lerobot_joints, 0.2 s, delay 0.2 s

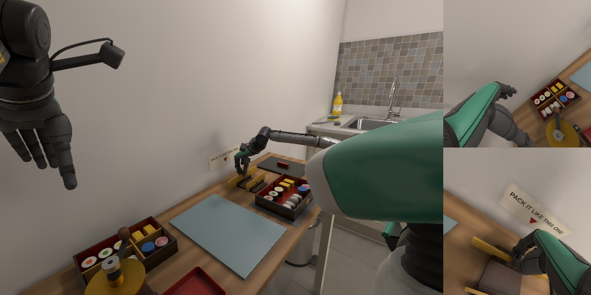R joints 121 48 -103 70 85 -58 25, 718 -315 50, 0 0 -100, 100 1 0, 1, tips 15 39 126, 24 54 126, 7 56 126, -10 40 66, -21 39 60. L joints 145 54 -80 81 -91 101 -153, 541 301 348, 1 0 -100, -100 0 -1, 96, tips 15 12 123, 21 -106 124, 4 -106 125, -13 -107 122, -28 -104 102. Torso joints 137. Camera 130 309 488, 71 -61 -34, -66 -75 -5
{"right_j1.pos": 120.7, "right_j2.pos": 48.1, "right_j3.pos": -103.3, "right_j4.pos": 70.0, "right_j5.pos": 85.4, "right_j6.pos": -57.5, "right_j7.pos": 24.6, "right_grip.pos": 1, "right_thumb_x.pos": 15.3, "right_thumb_y.pos": 38.8, "right_thumb_z.pos": 125.7, "right_index_x.pos": 24.3, "right_index_y.pos": 54.3, "right_index_z.pos": 125.9, "right_middle_x.pos": 6.5, "right_middle_y.pos": 55.5, "right_middle_z.pos": 126.2, "right_ring_x.pos": -10.2, "right_ring_y.pos": 40.2, "right_ring_z.pos": 66.4, "right_little_x.pos": -21.4, "right_little_y.pos": 39.2, "right_little_z.pos": 60.1, "left_j1.pos": 144.7, "left_j2.pos": 53.5, "left_j3.pos": -79.7, "left_j4.pos": 81.1, "left_j5.pos": -90.9, "left_j6.pos": 101.5, "left_j7.pos": -152.5, "left_grip.pos": 100, "left_thumb_x.pos": 15.1, "left_thumb_y.pos": 12.0, "left_thumb_z.pos": 123.1, "left_index_x.pos": 21.1, "left_index_y.pos": -105.7, "left_index_z.pos": 124.2, "left_middle_x.pos": 4.0, "left_middle_y.pos": -106.2, "left_middle_z.pos": 125.3, "left_ring_x.pos": -12.5, "left_ring_y.pos": -106.9, "left_ring_z.pos": 121.5, "left_little_x.pos": -28.1, "left_little_y.pos": -104.4, "left_little_z.pos": 102.2, "t1.pos": 137.4}

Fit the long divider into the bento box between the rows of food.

{"right_j1.pos": 121.7, "right_j2.pos": 47.9, "right_j3.pos": -102.6, "right_j4.pos": 69.6, "right_j5.pos": 85.9, "right_j6.pos": -59.1, "right_j7.pos": 24.0, "right_grip.pos": 0, "right_thumb_x.pos": 15.3, "right_thumb_y.pos": 47.6, "right_thumb_z.pos": 122.8, "right_index_x.pos": 23.2, "right_index_y.pos": 51.8, "right_index_z.pos": 124.8, "right_middle_x.pos": 6.5, "right_middle_y.pos": 51.7, "right_middle_z.pos": 124.0, "right_ring_x.pos": -10.2, "right_ring_y.pos": 40.2, "right_ring_z.pos": 63.3, "right_little_x.pos": -21.0, "right_little_y.pos": 39.2, "right_little_z.pos": 57.0, "left_j1.pos": 144.7, "left_j2.pos": 53.6, "left_j3.pos": -79.7, "left_j4.pos": 81.2, "left_j5.pos": -90.9, "left_j6.pos": 101.5, "left_j7.pos": -152.5, "left_grip.pos": 100, "left_thumb_x.pos": 15.1, "left_thumb_y.pos": 12.0, "left_thumb_z.pos": 123.1, "left_index_x.pos": 21.1, "left_index_y.pos": -105.7, "left_index_z.pos": 124.2, "left_middle_x.pos": 4.0, "left_middle_y.pos": -106.2, "left_middle_z.pos": 125.3, "left_ring_x.pos": -12.5, "left_ring_y.pos": -106.9, "left_ring_z.pos": 121.5, "left_little_x.pos": -28.1, "left_little_y.pos": -104.4, "left_little_z.pos": 102.2, "t1.pos": 137.3}
